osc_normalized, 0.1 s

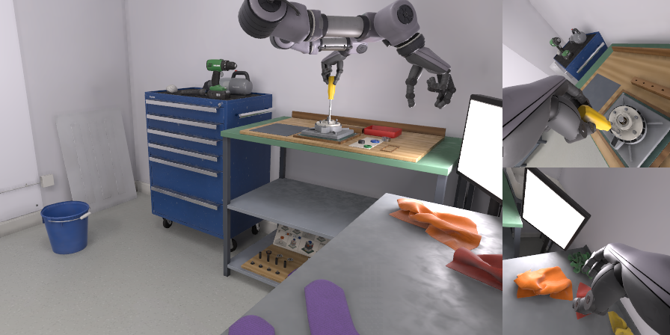R 380 -400 1120, 0 0 -100, 98 -18 0, 53, tips 15 13 124, 24 81 125, 5 81 126, -11 40 66, -27 38 59. L 413 378 1111, -5 0 -100, 49 -87 -3, 18, tips 14 -28 124, 22 -63 126, 5 -59 125, -12 -43 56, -28 -40 51. Base. Camera -215 -1330 1243, 15 95 -29, 99 -15 1

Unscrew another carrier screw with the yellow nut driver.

[0.000, 0.000, 0.000, 0.000, 0.000, 0.000, -0.10, 0.000, 0.000, 0.000, 0.000, 0.000, 0.000, 0.000, 0.000, 0.000, 0.000, 0.000, 0.000, 0.000, 0.000, 0.000, 0.001, 0.000, 0.012, 0.004, -0.006, -0.055, 0.92, 0.000, 0.000, 0.000, 0.000, 0.000, 0.000, 0.000, 0.000, 0.000, 0.000, 0.000, 0.000, 0.000, 0.000, 0.000, 0.000, 0.000, 0.000]
